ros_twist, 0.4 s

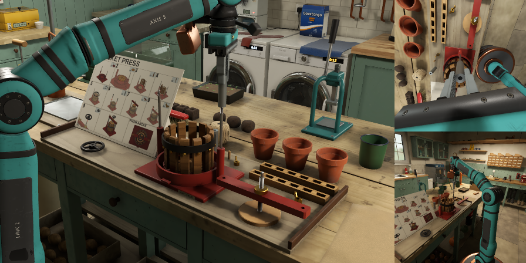R 621 -30 335, 0 -1 -100, -74 -67 0, 21. Camera 15 -969 660, 45 80 -39, 87 -49 0

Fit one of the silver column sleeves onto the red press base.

twist: {linear: {x: -0.001, y: 0.000, z: -0.021}, angular: {x: 0.00, y: 0.00, z: 0.00}}
gripper: {position: 0.000}
